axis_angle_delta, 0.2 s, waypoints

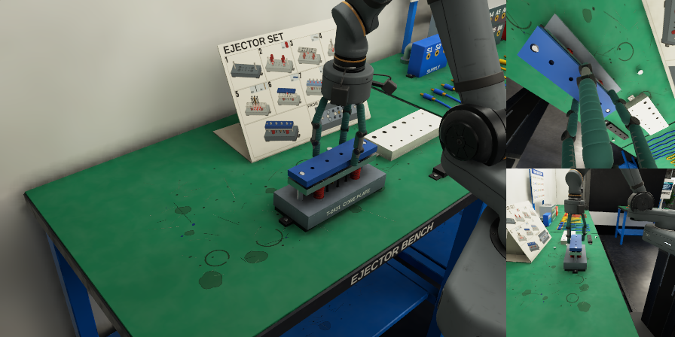R 490 -203 115, 1 2 -100, 96 -28 0, 82. Base. Camera 92 699 722, 47 -68 -56, -82 -57 0

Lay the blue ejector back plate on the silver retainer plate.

position: -0.3 0.2 -0.1; rotation: 0.75 0.65 0.09 0.6; gripper: 7.0
base: 0.0 0.0 0.0
